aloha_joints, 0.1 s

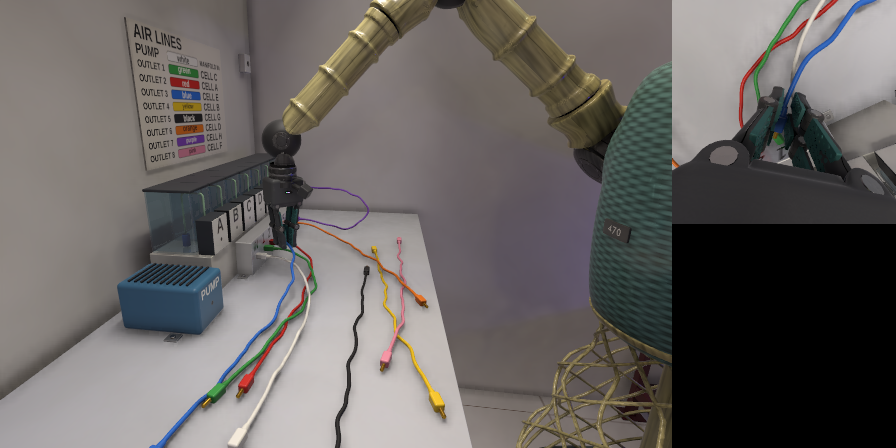R joints 136 4 4 93 -9 -43 63, 813 -222 85, 1 0 -100, 83 56 0, 13. Torso joints 528. Base. Camera 689 629 379, 0 -96 -29, -100 0 1
[2.370, 0.075, 0.078, 1.625, -0.163, -0.748, 1.103, 0.12, 0.528, 0.000, 0.000, 0.000]

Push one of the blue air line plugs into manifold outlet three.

[2.378, 0.174, 0.105, 1.640, -0.292, -0.758, 0.881, 0.00, 0.528, 0.000, 0.000, 0.000]
